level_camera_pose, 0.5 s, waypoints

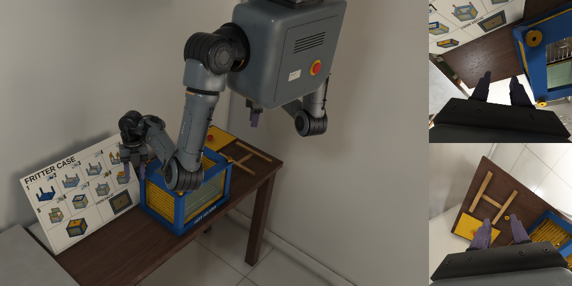R 247 946 1564, -1 100 0, 4 0 -100, 42. L -216 951 1142, 5 99 -15, 95 0 31, 42. Base. Camera 1195, 4 57 82, 100 -7 0
R562736641499600500504500400042 L446738535505599485595500531042 B500500500

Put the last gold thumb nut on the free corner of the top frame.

R562736641500600500504500400042 L446738536505599485595500531042 B483518574
